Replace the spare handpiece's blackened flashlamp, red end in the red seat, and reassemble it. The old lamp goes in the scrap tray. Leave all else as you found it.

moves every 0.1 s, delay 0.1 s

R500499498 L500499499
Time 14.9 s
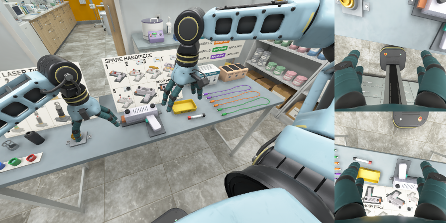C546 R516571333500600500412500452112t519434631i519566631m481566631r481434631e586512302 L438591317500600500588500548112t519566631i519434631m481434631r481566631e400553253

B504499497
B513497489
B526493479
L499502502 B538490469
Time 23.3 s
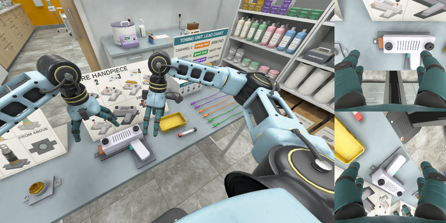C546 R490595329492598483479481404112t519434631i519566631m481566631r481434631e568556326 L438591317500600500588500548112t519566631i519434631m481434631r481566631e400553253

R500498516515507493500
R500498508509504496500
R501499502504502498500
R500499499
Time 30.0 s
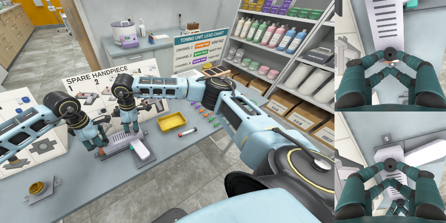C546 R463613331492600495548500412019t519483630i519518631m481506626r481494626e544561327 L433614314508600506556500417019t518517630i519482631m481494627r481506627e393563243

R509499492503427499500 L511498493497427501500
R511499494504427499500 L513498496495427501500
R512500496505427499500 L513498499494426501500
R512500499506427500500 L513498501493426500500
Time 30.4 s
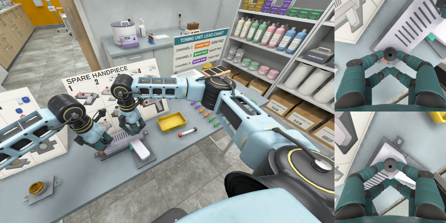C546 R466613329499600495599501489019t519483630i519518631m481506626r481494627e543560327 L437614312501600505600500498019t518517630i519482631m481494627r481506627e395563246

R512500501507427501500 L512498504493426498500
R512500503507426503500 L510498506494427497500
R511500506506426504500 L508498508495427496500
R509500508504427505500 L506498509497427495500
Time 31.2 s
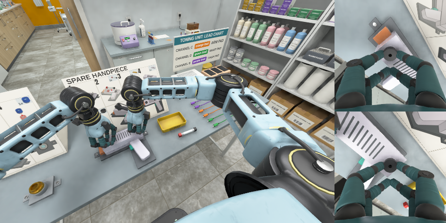C546 R471614333492600500508500600019t519483630i519518631m481506626r481494627e552559328 L441613317508600500498500600019t518517630i519482631m481494627r481506627e400567250

R496499511500427501500 L496499508501427500500
R494499510500427500500e482495500 L494499507499427501500
R492499508501430499500 L493499506498431501500
R492499505502437499500 L493500504498437502500
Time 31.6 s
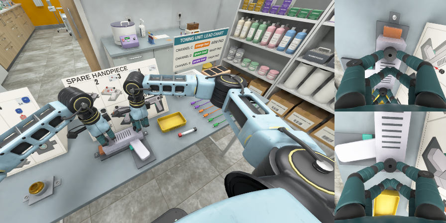C546 R470614337494600493430500572019t519483630i519518631m481506626r481494627e548558328 L440613321506600506424500565019t518517630i519482631m481494627r481506627e401568250

R493499503503452499500 L494500502498452502500
R496499501502472500500 L497500501499472501500
hold
L501499499500497500500
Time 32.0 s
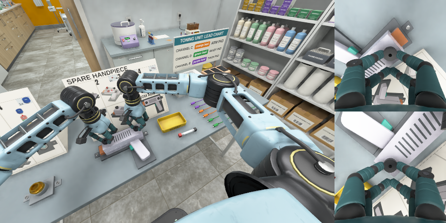C546 R468614338498600493404500527019t519483630i519518631m481506626r481494627e544558327 L438614322501600506402500518019t518517630i519482631m481494627r481506627e402569251

L501499499
hold
Rt500513496i500480492m500492496r500508496 Lt500488496i499519492m500509496r500491496
R501499499500502500500t500504499i500493498m500497499r500503499 L501499499500501500500t500496499i500507498m500503499r500497499
R501499499500504500500t500499500i500501500m500501500r500499500 L501499499500504500500t500501500i500499500m500499500r500501500
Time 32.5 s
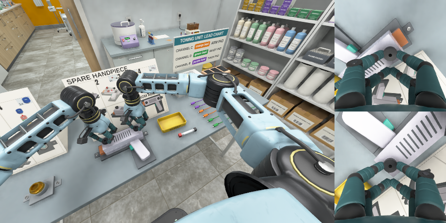C546 R468614338498600493404500527020t519482631i519518631m481506627r481494627e544558327 L438614322501600506402500518020t518518631i519482631m481494627r481506627e402569251

R503499499499513500500t500497500i500503500m500503500r500497500 L503499499501513500500t500503500i500497500m500497500r500503500
R505500498499525500500t500495500i500505500m500505500r500495500 L504499498502525500500t500504500i500495500m500495500r500505500
R507500495498543501500t500494500i500505500m500511502r500489502 L506499496503543499500
R509500492498559501500t500497500i500503500m500512503r500487503 L507499494502558498500t500502500
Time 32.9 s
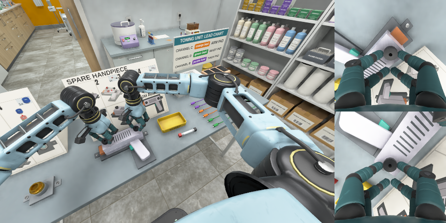C546 R469614337495600493418500557031t519476631i519523631m481513628r481487628e547558327 L439613321504600507413500549029t518522631i519478631m481489627r481511627e401568251

R509499490499569501500m500511503r500489503 L508499491502569498500m500492502r500508502
R507499489500573501500t500501500m500508502r500492502 L507499490501573499500m500490503r500510503
R505499487500573499500 L505499489500574500500m500490503r500510503
R502499487500574498500m500503501r500497501 L503500489500574502500m500493502r500507502
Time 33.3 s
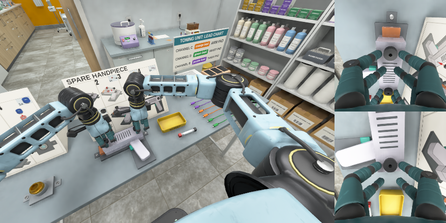C546 R471614335491600498477500597031t519476631i519524631m481522630r481478630e552559328 L441613319509600503468500595030t518523631i519477631m481482629r481518629e400567250

R499499487499574496500 L501500488500574503500m500495501r500505501
R496499487498574495500 L499500488501574504500m500497501r500503501
R493498488497574495500 L496500488502573505500
R492498490496574495500 L494500489504573505500
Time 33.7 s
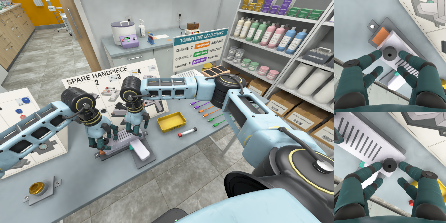C546 R470614330497600502567501574031t519477631i519524631m481523631r481477631e549559327 L440614314503600498560500580030t518523631i519477631m481477631r481523631e400565250

R490498493495574496500e481501498 L492501491506573504500
R490498495494574497500e484502498 L490500493506574503500
R489498497493573498500e488503498 L489501495507574502500
R489499500494573500500e493504499 L488501497506574501500
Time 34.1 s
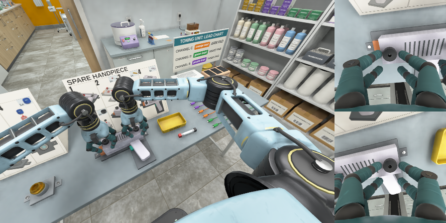C546 R467614329500600496600500508031t519477631i519524631m481523631r481477631e543561327 L438615313500600503598500517030t518523631i519477631m481477631r481523631e396563247

R490499502495574501500e496502500 L488500500506574499500
R491499504497574502500e501503500 L489500502505574499500
R493498506498574502500 L490499505503573498500
R494499508499574501500 L491499507502573499500
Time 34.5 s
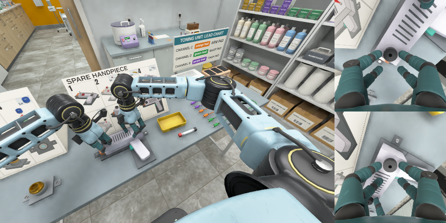C546 R463613331493600494563500422031t519477631i519524631m481523631r481477631e543561327 L434614314507600506570500429030t518523631i519477631m481477631r481523631e393562243

R496499509500574500500 L493500510500574500500
R497500510500573499500 L496500511500573501500
R499500509500566498500 L499499511500567502500
R501500507500557497500 L501499509500557502500
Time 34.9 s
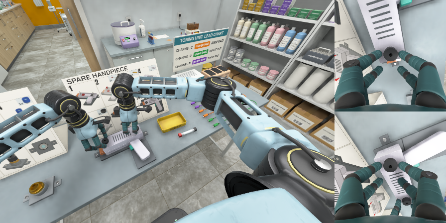C546 R462613334492600500495500400031t519477631i519524631m481523631r481477631e543561327 L432614317509600500504500400030t518523631i519477631m481477631r481523631e396561247

R501500504500537498500 L501499505500538502500
R501500501500519499500
hold
L501499499
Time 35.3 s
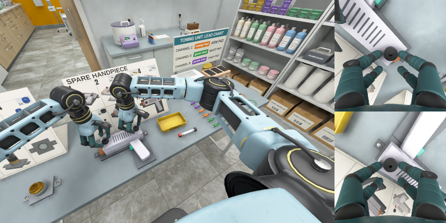C546 R462613335494600502462500407031t519477631i519524631m481523631r481477631e542561327 L432614319507600497471499404030t518523631i519477631m481477631r481523631e398560249

hold
hold
Rt500505500i500494500m500496500r500505500 Lt500496500i500505500m500505500r500495500
R500499499500499500500 L500499498500499500500
R500499499500498500500m500496500r500505500 L500499498500498500500t500496500i500505500
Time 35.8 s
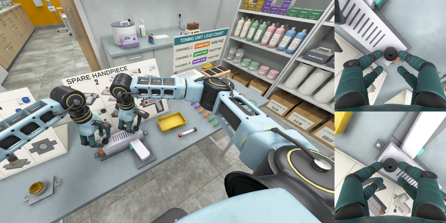C546 R462613335494600502463500407024t519480631i519520631m481521631r481479631e542561327 L432614319507600498472500404025t518521631i519479631m481479631r481521631e398560250

R500499498500495500500t500505500i500494500m500496500r500505500 L500499498500495499500t500501500i500505500m500505500r500495500
R500499497501487501500t500499500i500499499m500496500r500505500 L500500497500487499500i500501500m500505500r500495500
R500499495501475502500t500499500m500496500 L500500495500475498500t500499500i500502499m500501500r500499500
R501499492500457502500t500503499i500495498m500498499r500503499 L501500491500457498500t500493499i500509497m500506498r500494498
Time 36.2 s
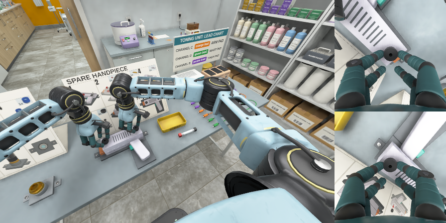C546 R462613334493600502480500402024t519480631i519520631m481516631r481485631e542561327 L432614318508600499490500401023t518521631i519481631m481484631r481516631e397561248

R502499490500442503500t500509498i500486496m500492497r500509497 L502499488501442498500t500489497i500516494m500512495r500488495
R503499489500432502500t500513496i500480493m500486494r500514494 L504499487500432499500t500487495i500520492m500517492r500483492
R505499489500428501500t500515494i500478491m500484493r500516492 L506499488500428500500
R507499490500426500500t500514495i500478491r500511494 L509499489499427501500t501487496i500521492m500509496r500491496
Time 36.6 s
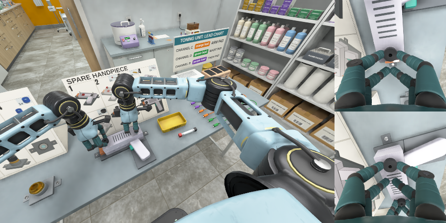C546 R463613331492600495555500416020t519482631i519518631m481507627r481495627e544561327 L433614314507600506562500422019t518517630i519483631m481494627r481506627e393562244

R508499491501426499500m500493497r500507496 L510499491498426501500i500521491
R510499493503426499500 L512498494496426501500
R511500495505427499500 L513498496495426501500
R512500497506427499500 L513498500494427500500
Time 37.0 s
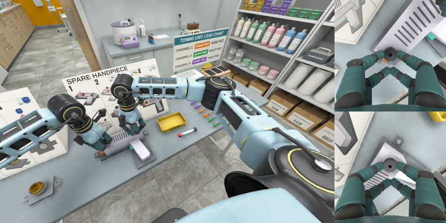C546 R466613329498600494597501476020t519482631i519518631m481507627r481495627e543560327 L436614312501600506599499485018t519517631i519483631m481494627r481506627e394562245

R512500500507427500500 L513498502494427499500
R512500502507427502500 L512498504494427498500
R511500504506427503500 L510498506494426496500
R510500507505427504500 L508498508495426495500
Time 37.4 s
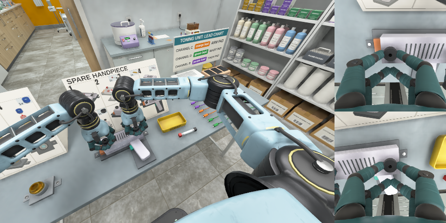C546 R470613330498600501575500566020t519482631i519518631m481507627r481495627e547559327 L440613314502600498568500573018t519517631i519483631m481494627r481506627e398564249

R508500509504426505500 L506498509497427495500
R506500510502426505500 L504498510498427496500
R504500511501427505500 L501499510499427496500
R501500511500427504500 L499499510500427497500
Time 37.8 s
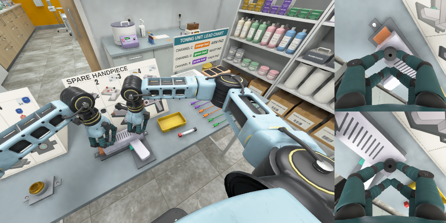C546 R471614334492600499499500600020t519482631i519518631m481507627r481495627e552559328 L441613318509600501490500599018t519517631i519483631m481494627r481506627e400566250

R498500511500427503500e497498500 L497499509501427499500
R495499510500426501500e487496500 L495499508500427501500
R493499509501428500500 L494499507499428501500
R492499507502434499500 L493500505498433501500
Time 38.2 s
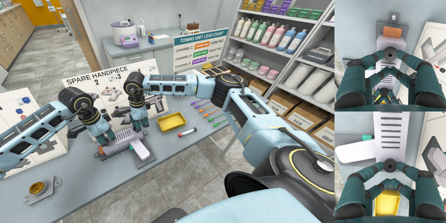C546 R470614337493600493432500573020t519482631i519518631m481507627r481495627e549559328 L440613321506600506425500566018t519517631i519483631m481494627r481506627e400567250

R493499504503443499500 L493500503498443501500
R495499502502462499500 L496499501498462501500
hold
R500499500
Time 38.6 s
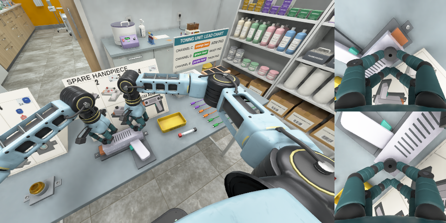C546 R468614338498600493404500530020t519482631i519518631m481507627r481495627e545558327 L438613322502600506402500520018t519517631i519483631m481494627r481506627e401568251

L501499499t499488495i501521491
Li501521491
Li501521491
Rt500507498i500489497m500496499r500503499 Lt500494498i501511496m500504498r500496498
R501499499501501500500t500499500i500500499m500501500r500501500 L501499499501501501500t501500500i500499500m500501500r500501500
R502499499500508501500t500498500i500502500m500502500r500498500 L502499499501508501500t501502500i500498500m500498500r500502500
R504500498500518501500t500496500i500504500m500504500r500496500 L503499498502518500500t500504500i500496500m500496500r500504500
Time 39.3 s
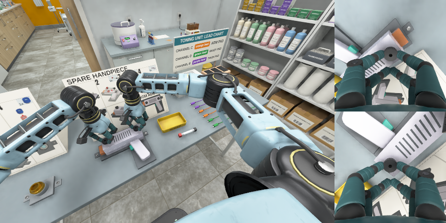C546 R468614338498600493404500529022t519481631i519519631m481508628r481494627e545558327 L438613322501600506402500520021t519519631i519482631m481494627r481507627e401568251

R506500497499534501500t500495500i500505500m500509501r500489501 L505499497502534499500t500506500i500494500m500489501r500510501
R508500494498551501500t500495500m500511503r500487503 L507499495502551498500i500494500m500488503r500512503
R509499491498564501500t500498500i500502500m500511503r500488503 L508499493502564498500t500502500i500497500m500488503r500512503
R508499489499571501500r500491503 L507499491501571499500m500492503
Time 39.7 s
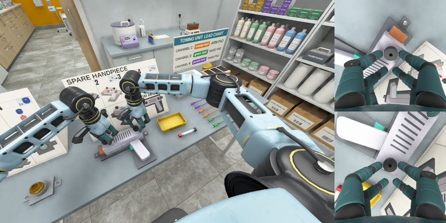C546 R470614337493600494432500573032t519475631i519524631m481518630r481483629e549559328 L440613320506600507425500566033t519525631i519476631m481482629r481518629e400567250

R506499488500573500500m500505502 L506500490501573500500t500499500m500495501r500505501
R503499487500574498500m500503501r500496501 L504500489500574501500m500497501r500503501
R500499486500574497500 L501500488500574502500
R497499486499574495500 L499500488501574504500
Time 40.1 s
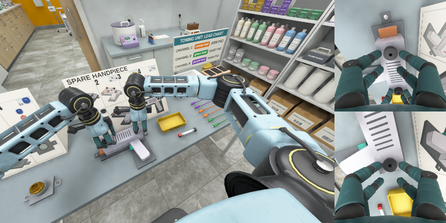C546 R471614334492600500500500600032t519476631i519524631m481522631r481478631e552559328 L441613318509600501490500600032t519524631i519476631m481478631r481522631e399566250

R494499488498574495500m500501500e482497500 L497500488502573505500m500499500
R492498490496574495500e479499499 L495500489503573505500
R491498492495573496500e480499499 L493500490504573505500
R490498494494573496500e483502498 L491500492506574504500
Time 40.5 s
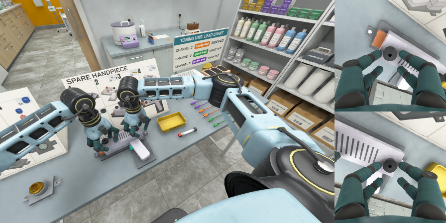C546 R469613330499600501576500565032t519476631i519524631m481523631r481477631e546558327 L440613314503600499569499572032t519524631i519476631m481477631r481523631e398563249

R490499496494573498500e487505498 L490501493506574503500
R489498499494574499500e491506498 L489500496507574501500
R490498501494574501500e496506499 L488500498506573500500
R491499503495574501500 L488500501505573499500
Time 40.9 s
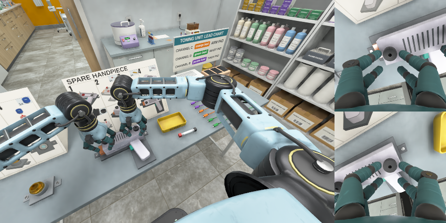C546 R465613329498600493597500475032t519476631i519524631m481523631r481477631e543560327 L436614313502600506599499484032t519524631i519476631m481477631r481523631e394562245

R492499505497573502500 L489500504503573498500
R493499507499573501500 L491500507502573498500
R495499508500573500500 L493500509501574499500
R496500509500574499500 L495499511501574500500
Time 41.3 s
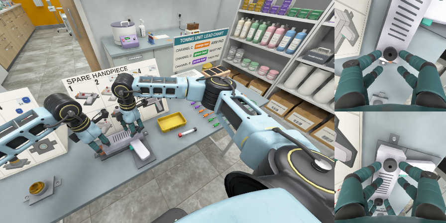C546 R463613331492600494554499416032t519476631i519524631m481523631r481477631e544561327 L433614314508600505562499421032t519524631i519476631m481477631r481523631e393562244

R498500509500570498500 L498499510500570501500
R500500508500563498500 L500499510500563502500
R501500506500547498500 L501499507500547502500
R501499503500528499500 L501499504501528502500
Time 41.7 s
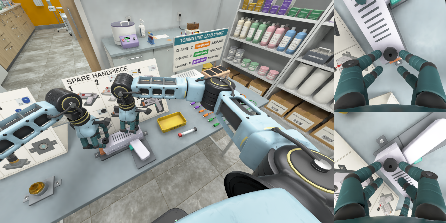C546 R462613335492600501478499403032t519476631i519524631m481523631r481477631e542561327 L432614318508600498487499401032t519524631i519476631m481477631r481523631e397560249

hold
R501499499
hold
hold
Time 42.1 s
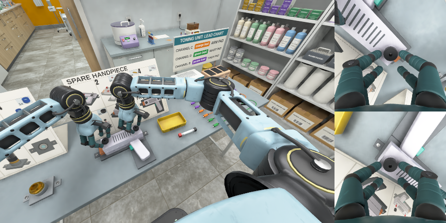C546 R462613335493600502462499408032t519476631i519524631m481523631r481477631e542561327 L432614319506600498471500404032t519524631i519476631m481477631r481523631e398560250

R501500499500499500500t500505500i500494500m500495500r500505500 Lt500490500i500505500m500505500r500495500
L501499498500499500500
R500499498501498500500t500505500m500495500r500505500 L500499498500498500500t500495500i500505500
R500499498501495500500t500505500i500494500m500495500r500505500 L500499498500495500500t500501500i500505500m500505500r500495500
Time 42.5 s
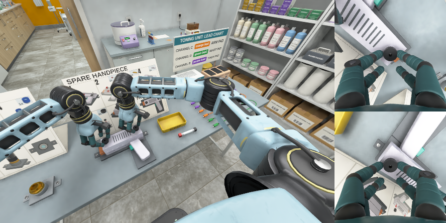C546 R462613335493600502463500407023t519480631i519519632m481519631r481481631e542561327 L432614318506600498472500404022t519518632i519480631m481481631r481519631e398560250

R500499497501486501500t500501500i500500499m500495500r500505500 L500500497500486499500i500501500m500505500r500495500
R500499496500475501500t500504499i500494498m500496499r500504499 L500500495500475498500t500498499i500501499m500501500r500499500
R501499492500457502500t500508497i500486495m500490496r500510496 L500500491500457498500t500492498i500508498m500506498r500494498
R501499490500442502500t500512495i500478491m500484492r500516492 L501499489500442498500t500487496i500516494m500512495r500488495
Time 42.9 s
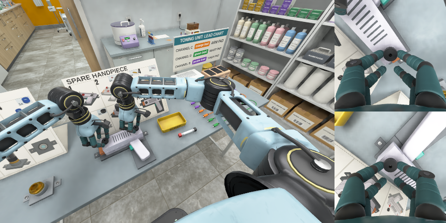C546 R462613334492600501487499401021t519482631i519519631m481514630r481486630e543561327 L432614317508600500497500400021t519518631i519481631m481484631r481515631e396561247

R503499489500431502500t500512495m500485493r500515493 L504499488500431499500t500485494i500520492m500517492r500483492
R505499489500428501500t500514495i500478491m500489495r500511495 L507499488500428499500t500486495m500513494
R507499490500427500500 L509499490499427501500t500486495i500521492m500509496r500491496
R508499491501427499500 L510498492498426501500r500493497
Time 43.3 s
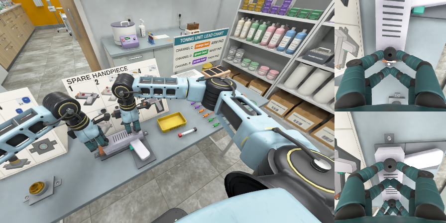C546 R463613331493600494563500422019t519482631i519517631m481506627r481494627e544561327 L434614314507600506570500429018t519517631i519482631m481494627r481506627e393562243

R510500493503426499500i500479492 L512498494496426502500
R511500495504426499500 L513498497495426501500
R512500497506426499500 L513498499494426500500
R512500499506427500500 L512498502494427499500
